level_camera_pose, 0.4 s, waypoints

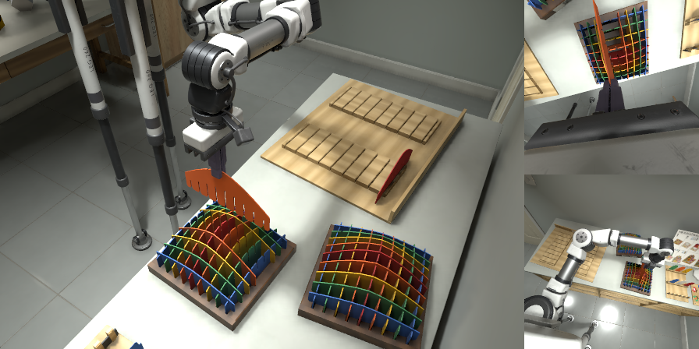R -82 541 575, 0 100 -1, -58 0 -81, 1. Base. Camera 1631, 0 69 72, 100 -1 0
R480635394500600499442500419001 B500500500

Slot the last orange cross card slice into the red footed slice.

R480658394500600500442500419001
